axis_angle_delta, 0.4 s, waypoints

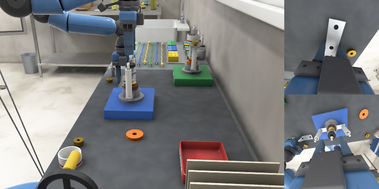R 609 4 1072, 0 0 -100, -1 -100 0, 50. L 557 243 874, 0 0 -100, -100 1 0, 40. Base. Camera 705 -886 1288, -6 92 -39, 100 6 -1

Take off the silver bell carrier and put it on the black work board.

right position: 0.0 0.0 -3.9; rotation: 0.16 0.87 0.46 0.2
left position: 0.0 -0.1 0.0; rotation: 0.42 0.82 -0.40 0.1; gripper: 5.8
base: 0.0 0.0 0.0
